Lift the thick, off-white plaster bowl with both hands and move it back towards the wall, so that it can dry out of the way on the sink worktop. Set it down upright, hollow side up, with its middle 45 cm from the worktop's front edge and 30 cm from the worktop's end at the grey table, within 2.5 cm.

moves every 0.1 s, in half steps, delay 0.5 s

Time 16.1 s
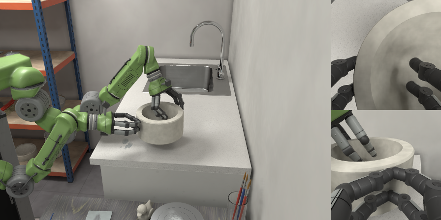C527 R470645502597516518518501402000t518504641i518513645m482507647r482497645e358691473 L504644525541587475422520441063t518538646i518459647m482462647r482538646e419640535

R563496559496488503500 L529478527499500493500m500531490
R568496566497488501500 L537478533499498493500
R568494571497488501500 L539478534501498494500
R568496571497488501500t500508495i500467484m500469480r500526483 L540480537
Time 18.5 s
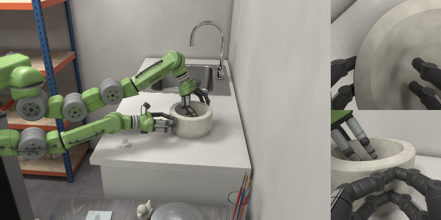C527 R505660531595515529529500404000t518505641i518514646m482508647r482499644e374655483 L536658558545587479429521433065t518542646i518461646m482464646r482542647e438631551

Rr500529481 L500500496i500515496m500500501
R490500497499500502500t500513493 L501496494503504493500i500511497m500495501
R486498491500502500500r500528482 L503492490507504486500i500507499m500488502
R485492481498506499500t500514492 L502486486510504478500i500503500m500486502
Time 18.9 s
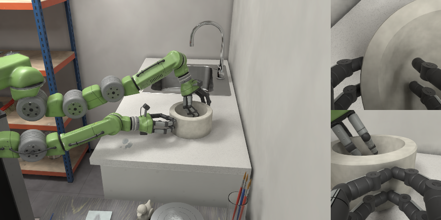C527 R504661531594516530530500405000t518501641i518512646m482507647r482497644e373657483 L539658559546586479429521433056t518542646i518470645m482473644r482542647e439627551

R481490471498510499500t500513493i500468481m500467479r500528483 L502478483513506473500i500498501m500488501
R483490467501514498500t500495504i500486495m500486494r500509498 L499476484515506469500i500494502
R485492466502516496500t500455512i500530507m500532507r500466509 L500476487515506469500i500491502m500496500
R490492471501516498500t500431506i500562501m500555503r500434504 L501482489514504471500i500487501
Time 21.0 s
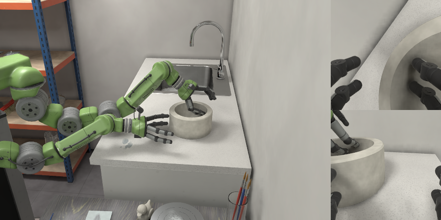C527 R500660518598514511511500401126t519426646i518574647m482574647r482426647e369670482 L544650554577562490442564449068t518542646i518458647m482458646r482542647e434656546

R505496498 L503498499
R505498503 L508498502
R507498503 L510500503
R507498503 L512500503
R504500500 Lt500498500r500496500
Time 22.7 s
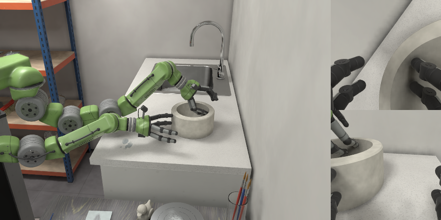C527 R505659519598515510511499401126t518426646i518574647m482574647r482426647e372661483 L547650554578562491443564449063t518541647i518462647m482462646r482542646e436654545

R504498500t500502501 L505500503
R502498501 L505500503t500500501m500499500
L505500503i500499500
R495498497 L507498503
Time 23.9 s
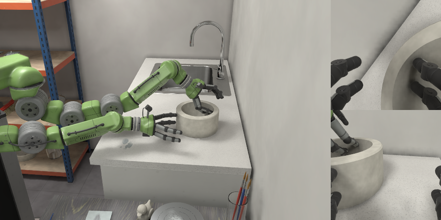C527 R508659520598515510510499401126t518427647i518574647m482574647r482426647e375649484 L554650556578562491443564449068t518543647i518459647m482460646r482544646e438647546

R480498495 L507502503i500499500
R485498495500500500500 Lt500499500r500497500
R490498497
L501502503
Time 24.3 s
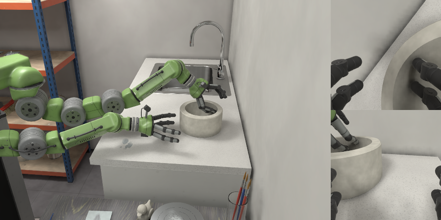C527 R506659519598515510510499401126t518426647i518574647m482574647r482426647e373659483 L558650557578562491443564449066t518542647i518460647m482460646r482543646e440641547

hold
R498498499
hold
L497500501
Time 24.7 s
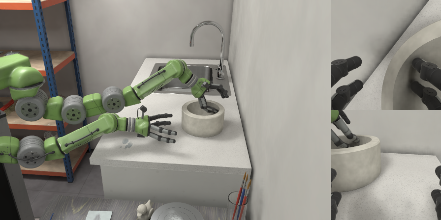C527 R503659518598515510511499401126t518426647i518574647m482574647r482426647e371665483 L559650557578562491443564448067t518542647i518459647m482460646r482543646e440640547

R495498497 L492498498
R492496498 L486494498
R488492497 L480482495r500499500
R483488494 L477468493t500501500i500499500m500499500r500501500
R479488492 L473452491
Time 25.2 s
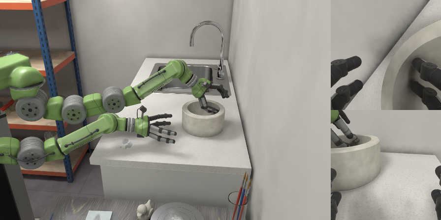C527 R503659518598515510510499401126t518426647i518574647m482574647r482426647e371665483 L559650558578562491443564448067t518542647i518459647m482459646r482543646e440640547

R478486491 L471442491t500502500i500497500m500497500r500503500
R478486491 L471436491t500508500i500492500m500491500r500508500
R476486491 L469432490t500513500i500487500m500486500r500513500
R476486491 L469434490t500516500i500483500m500483500r500516500
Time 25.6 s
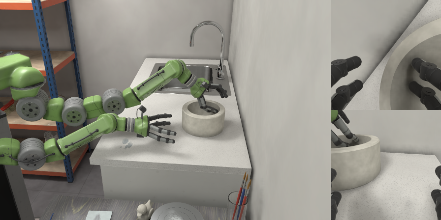C527 R502659518598515510511499401126t518426647i518574647m482574647r482426647e370668482 L557648557578562491443564448066t518541647i518459647m482459646r482541646e439643547

R478486491 L471438491t500515500i500482500m500482500r500518500
R483488494 L475448492t500515500i500482500m500482500r500518500
R487490496 L478460494t500514500i500486500m500486500r500514500
R490492497 L483472494r500508500
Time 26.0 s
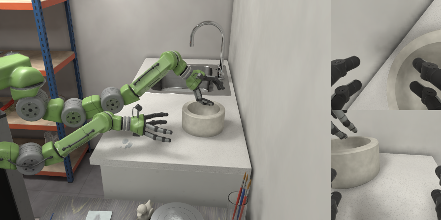C527 R498656516598515510511499401126t518426647i518574647m482574647r482426647e368673481 L551635555578561491444565449077t518547647i518454647m482454647r482546646e438638546

R492496498 L488482497
R495498497 L492490498
hold
hold
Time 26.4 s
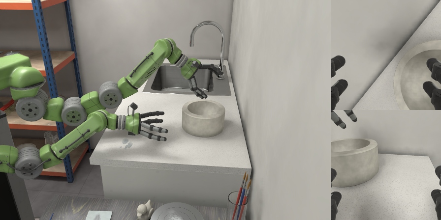C527 R494654514598515510511499401126t518426647i518574647m482574647r482426647e367676481 L546623553578562491444565449120t518567647i518431647m482431647r482569647e437632546

hold
hold
hold
hold
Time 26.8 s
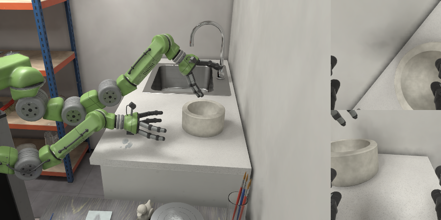C527 R493653514598515510510499401126t518426647i518574647m482574647r482426647e366676481 L544620553578562491443564449126t518574647i518426647m482426647r482574647e437631545

hold
hold
hold
hold
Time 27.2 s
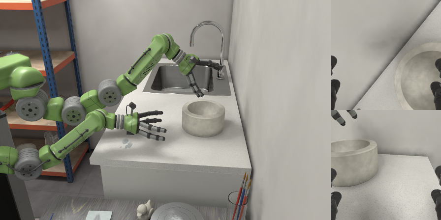C527 R493653514598515510510499401126t518426647i518574647m482574647r482426647e366676481 L544620553578562491443564449126t518574647i518426647m482426647r482574647e437631545

hold
hold
hold
hold
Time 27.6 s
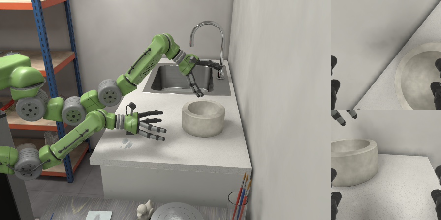C527 R493653514598515510510499401126t518426647i518574647m482574647r482426647e366676481 L544620553578562491443564449126t518574647i518426647m482426647r482574647e437631545

done
